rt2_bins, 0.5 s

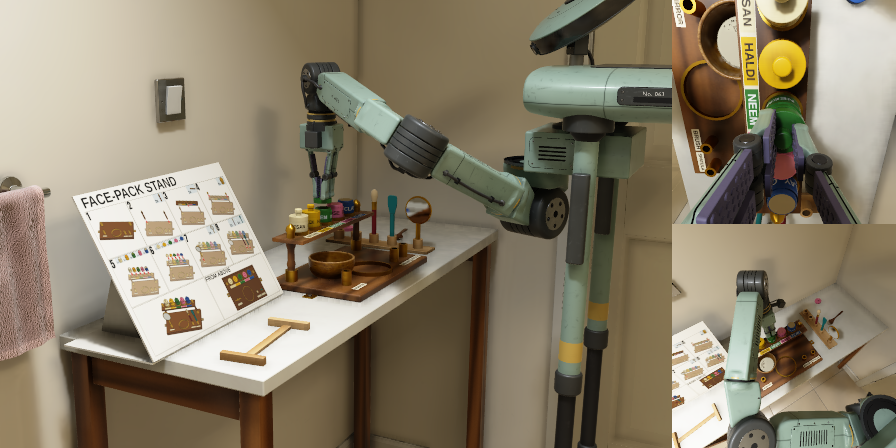R 671 108 984, 0 -1 -100, 100 -2 0, 13. Base. Camera -208 1742 1324, 45 -87 -22, -89 -46 0

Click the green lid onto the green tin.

0 127 128 107 128 128 128 238 128 128 128
